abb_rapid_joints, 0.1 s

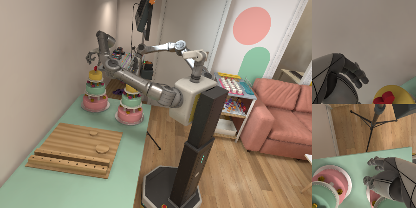R joints 110 41 -117 65 -23 56 -65, 734 23 341, 8 91 -41, -4 -41 -91, 45, tips 26 88 116, 35 145 115, 6 155 121, -23 146 116. L joints 92 48 -55 54 -130 94 -122, 819 291 409, 3 3 -100, -76 -65 -5, 53, tips 13 -17 134, 26 -85 136, 7 -86 135, -11 -44 71. Torso joints 729. Base. Camera -584 1141 1027, 55 -67 -50, -71 -69 15
T_ROB_R: MoveAbsJ [109.7,40.5,-117.4,65.3,-23.2,56.0,-65.5], vmax, fine, tool0;
T_ROB_R: g_MoveTo 45.2;
T_ROB_R: Set_thumb [26.3,88.1,116.4];
T_ROB_R: Set_index [35.1,144.5,115.0];
T_ROB_R: Set_middle [5.6,154.6,121.1];
T_ROB_R: Set_ring [-23.1,146.0,116.0];
T_ROB_L: MoveAbsJ [92.4,47.6,-55.4,53.8,-129.8,93.9,-121.7], vmax, fine, tool0;
T_ROB_L: g_MoveTo 52.5;
T_ROB_L: Set_thumb [13.0,-16.8,134.3];
T_ROB_L: Set_index [25.6,-85.3,135.7];
T_ROB_L: Set_middle [6.8,-85.7,135.5];
T_ROB_L: Set_ring [-10.8,-43.7,71.2];
Set_torso [729.0];
Set_base [0.0,0.0,0.0];

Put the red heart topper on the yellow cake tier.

T_ROB_R: MoveAbsJ [109.7,40.5,-117.4,65.2,-23.1,56.1,-65.5], vmax, fine, tool0;
T_ROB_R: g_MoveTo 45.0;
T_ROB_R: Set_thumb [26.3,89.0,116.2];
T_ROB_R: Set_middle [5.6,154.8,121.0];
T_ROB_R: Set_ring [-23.1,145.9,116.1];
T_ROB_L: MoveAbsJ [90.7,54.6,-54.8,60.9,-127.2,95.3,-121.9], vmax, fine, tool0;
T_ROB_L: g_MoveTo 59.7;
T_ROB_L: Set_thumb [12.8,-12.7,134.3];
T_ROB_L: Set_index [25.6,-88.6,135.7];
T_ROB_L: Set_middle [6.3,-88.9,135.4];
T_ROB_L: Set_ring [-10.8,-43.7,71.3];
